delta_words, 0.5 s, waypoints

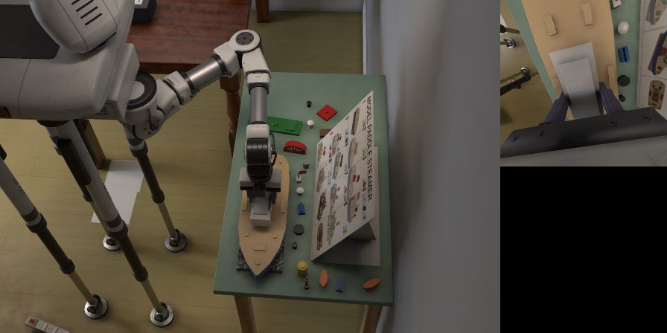R -64 1425 907, 0 100 0, 99 0 -10, 54. Base. Camera 1528, -6 81 58, 100 7 0

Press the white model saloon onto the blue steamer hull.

R right 3 down 9 away 4 tipaway 0 close 11 B500500500
